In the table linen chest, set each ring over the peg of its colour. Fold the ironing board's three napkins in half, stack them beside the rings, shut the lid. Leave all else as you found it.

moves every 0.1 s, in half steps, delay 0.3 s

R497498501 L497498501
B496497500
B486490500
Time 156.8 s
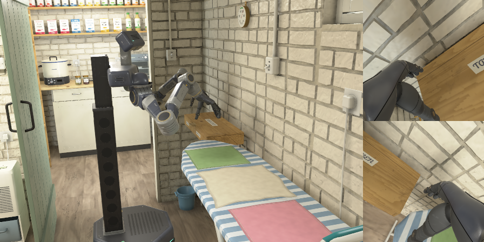C515 R530616702500600500597500524096t515488623i521606624m504606625r487607622l472604602e480604633 L526626825500600500403500476096t515512623i521394624m504394625r487393622l472396602e448621855

B473481500
B463474500
B458471500
B460473500
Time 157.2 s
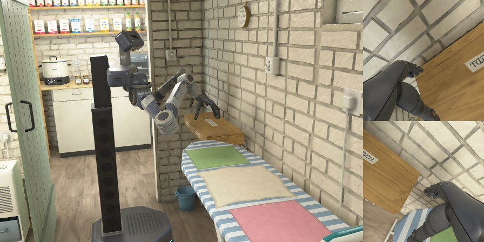C515 R528616700499600499597501524096t515488623i521606624m504606625r487607622l472604602e478604630 L523627823499600499403499476096t515512623i521394624m504394625r487393622l472396602e446621853

R503502502 B467478500
B479486500
hold
hold
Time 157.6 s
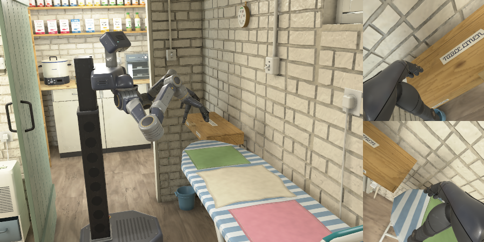C515 R512616682500600500597500524096t515488623i521606624m504606625r487607622l472604602e464604614 L507625805500600500403500476096t515512623i521394624m504394625r487393622l472396602e432621837

hold
hold
hold
hold
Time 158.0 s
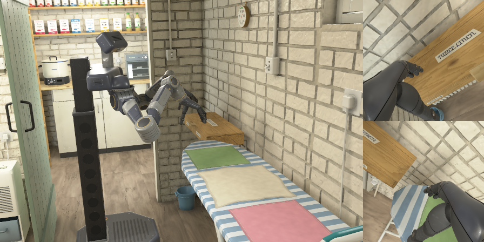C515 R510616679500600500597500524096t515488623i521606624m504606625r487607622l472604602e460604610 L505626803500600500403500476096t515512623i521394624m504394625r487393622l472396602e428621832

hold
hold
hold
L498500499
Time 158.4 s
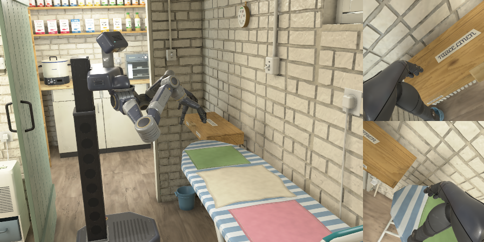C515 R510616679500600500597500524096t515488623i521606624m504606625r487607622l472604602e460604610 L505626803500600500403500476096t515512623i521394624m504394625r487393622l472396602e428621832

L495498497502500497500t500495501i500504501m500505500r500505500l500503502
L490498486504500486500t500489501i500512501m500512500r500512500l500509505
L487500475506500475500t500488501i500513501m500512500r500512500
L485502472506500471500t500487500i500511500m500512500r500512500l501509504
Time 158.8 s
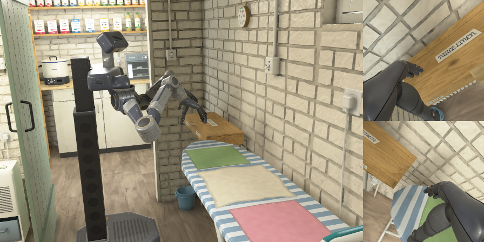C515 R510616680500600500597500524096t515488623i521606624m504606625r487607622l472604602e460604610 L505626803500600500403500476096t515512623i521394624m504394625r487393622l472396602e428621832

L483502471507500469500t500488500i500511500m500512500r500512500l501510503
L486502470507500469500t500488500i500511500m500512500r500512500l500510502
L486502470507500469500t500493500i500503500m500502500r500506500l500506501
L486504470507500469500t501479497i500509499m500505499r500504500l500504500e453542473
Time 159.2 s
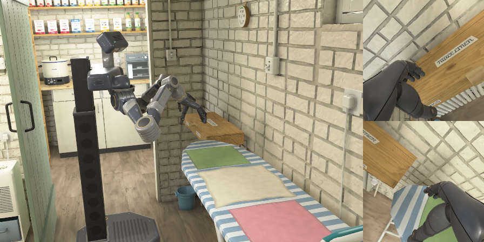C515 R510616680500600500597500524096t515488623i521606624m504606625r487607622l472604602e460604610 L504626798518598505405519476072t515497624i521410626m504409625r488409622l472406608e423628830

L486504470506500471500t500497500i500502500m500502500e449544468
L486504470506500471500t501483497i500512499m500509499l500502500e445546456
L487506471507500469500t499509501i500498500m500501500e437546449
L487506471507500469500
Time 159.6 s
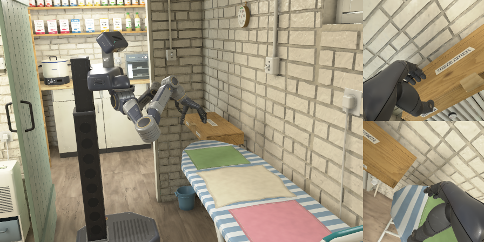C515 R510616680500600500597500524096t515488623i521606624m504606625r487607622l472604602e460604610 L502627791541591510412542478046t516480623i521420625m504417625r488418622l473416609e413638825

L487506471509500470500
L490508470507500469500i500498500
L490512470506500471500
L489518469508500472500e464484520
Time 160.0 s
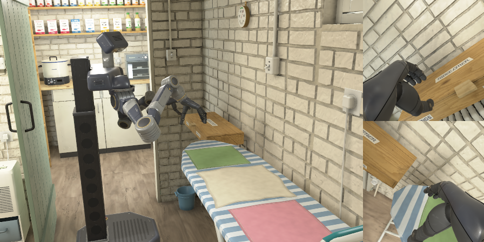C515 R510616680500600500597500524096t515488623i521606624m504606625r487607622l472604602e460604610 L500627785558580514422560481047t515482624i521421625m504420625r488419622l472417609e399648814

L490524468509500470500e482476536
L490526468507502469500e499478535
L491528469506502471500e514486527
L491528469506500471500e519496512
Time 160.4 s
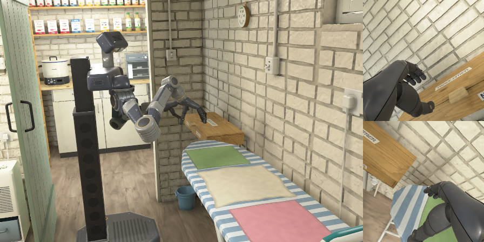C515 R510616680500600500597500524096t515488623i521606624m504606625r487607622l472604602e460604610 L499630778576562520440579485052t515487624i521420625m504419625r488419622l472417609e388648811

L491528469507500469500e518504497
L492530467507500469500e522510488
L495530471506502471500e528510489
L496516483503502483500e520506494
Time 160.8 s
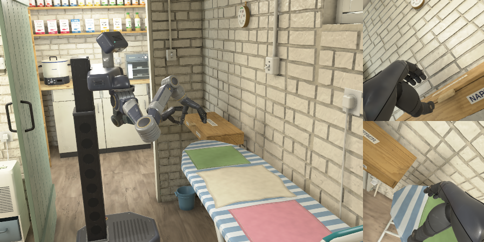C515 R510616680500600500597500524096t515488623i521606624m504606625r487607622l472604602e460604610 L498636771588542522460591490052t515487624i521420625m504419625r488419622l472417609e389645817

L498504496500500496500e508502498
L497498501
hold
hold
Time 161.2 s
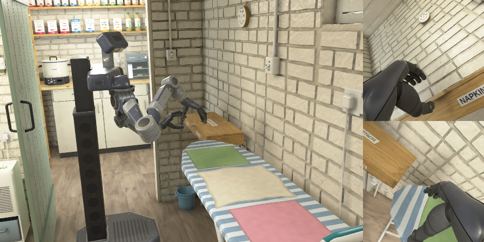C515 R510616680500600500597500524096t515488623i521606624m504606625r487607622l472604602e460604610 L497640766594526523475597494052t515487624i521420625m504419625r488419622l472417609e394647815

hold
hold
L496498502
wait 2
L502500501t500499500i500501500r500501500l500501500
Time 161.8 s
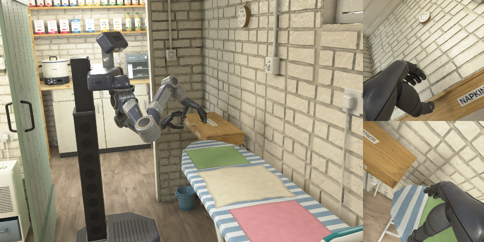C515 R510616680500600500597500524096t515488623i521606624m504606625r487607622l472604602e460604610 L497640766594526523475597494052t515487624i521420625m504419625r488419622l472417609e394647815

L515512502t500495500i500505500m500504500r500505500l500505500
L526524504
L533524504t500495500i500505500m500504500r500505500l500505500
L537518504t501500500i500500501m500499500r500503500
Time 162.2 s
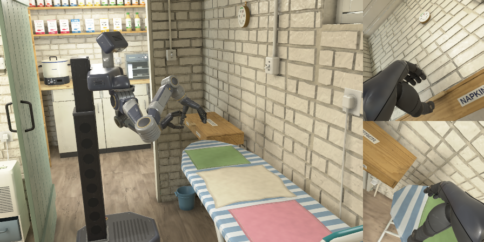C515 R510616680500600500597500524096t515488623i521606624m504606625r487607622l472604602e460604610 L498640766594526523475597494052t515486624i521420625m504420625r488419622l472418609e394647815

L541512507t501491499i500505500m500502500
L538506507t500498500i500501500m500503501e505514473
L521502504t500491499i500506499m500503500e500510481
Lt500503500i500499500
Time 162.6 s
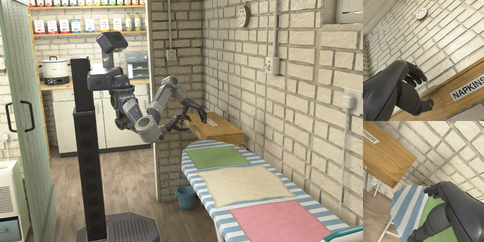C515 R510616680500600500597500524096t515488623i521606624m504606625r487607622l472604602e460604610 L505645767594526523475597494043t515482624i521425625m504423625r488425622l472423609e396649811

hold
hold
Lt500497500i500504500m500503500r500504500l500504500
Li500505500m500504501r500505500l500505500
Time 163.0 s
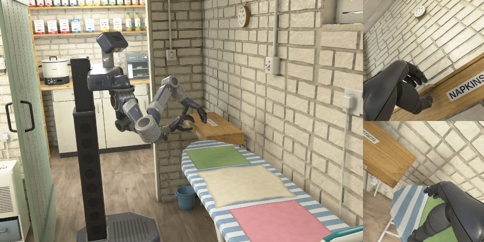C515 R510616680500600500597500524096t515488623i521606624m504606625r487607622l472604602e460604610 L510646768594526523475597494035t515477624i521428625m504426625r488425622l472424609e397651807

Li500505500r500505500l500505500
Lt500497500i500505500m500505500r500505500l500505500
Li500505500m500506500r500505500l500505500
Lt500497501i500505500m500506500r500505500l500505500
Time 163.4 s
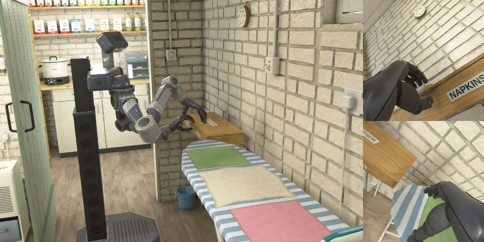C515 R510616680500600500597500524096t515488623i521606624m504606625r487607622l472604602e460604610 L510646768594526523475597494033t515477624i521430625m504428625r488429622l472427609e397651807

Li500505500m500505500r500505500l500505500
Lt499496500i500505500m500506500r500505500l500505500
Lt499494500i500506500m500506500r500505500l500505500
Lt500494500i500506500m500506500r500505500l500505500
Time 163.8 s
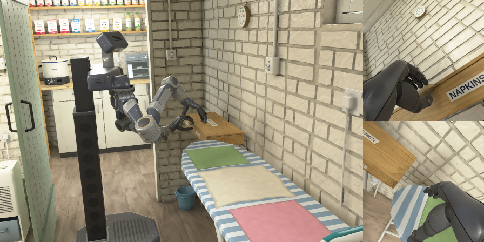C515 R510616680500600500597500524096t515488623i521606624m504606625r487607622l472604602e460604610 L510646768594526523475597494023t516474624i521437626m504435626r488435622l472434609e397651807

L499500502t500495500i500501500m500506500r500505500l501506500
Lt500494499m500500499r500505500l501506500
Lt500494500r500506500l500506500
Lt500497500r500500499
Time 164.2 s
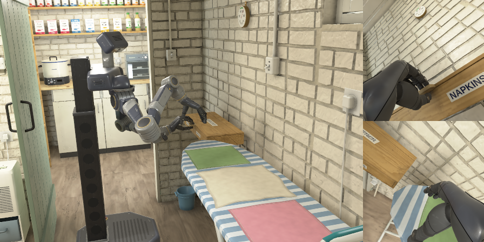C515 R510616680500600500597500524096t515488623i521606624m504606625r487607622l472604602e460604610 L510646768594526523475597494011t515468625i521442626m504441626r488442622l472440609e397651807

Lt500496499i500505499m500505499r500503499
Lt501491496i500508497m500506499r501504498
L499500502t501487495i499510497m500507499
Lm500506498
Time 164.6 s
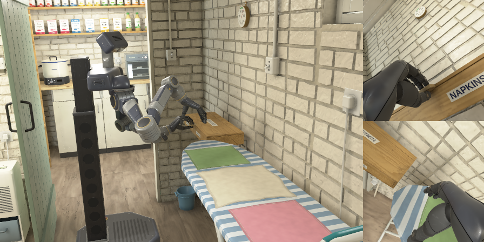C515 R510616680500600500597500524096t515488623i521606624m504606625r487607622l472604602e460604610 L510646768594526523475597494009t515464625i521441626m504441625r487443622l472447609e397651807

Lt501486495
Li500508497
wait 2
L497496501499500502500
L497488501498500503500
L499480502497500505500
L499476502499500506500
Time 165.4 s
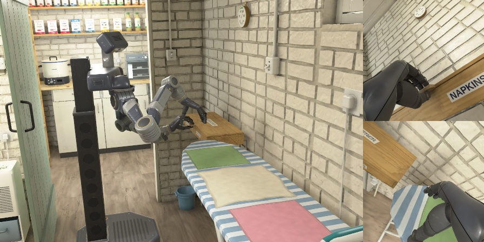C515 R510616680500600500597500524096t515488623i521606624m504606625r487607622l472604602e460604610 L510646768594526523475597494006t515464624i521443625m504443626r488444622l472447609e397651807

L499470502499500506500
L501464503497500508500
L502462501496500510500
L503464502496500510500i499506498r500502499e490508478
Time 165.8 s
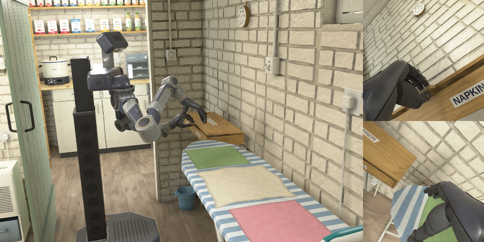C515 R510616680500600500597500524096t515488623i521606624m504606625r487607622l472604602e460604610 L510642768593530523471595493006t515465624i521444625m504444625r488445622l472447609e397651807

L503464502497500508500e491510473
L505464503497500508500
L507466504499500509500
L507466504498500511500
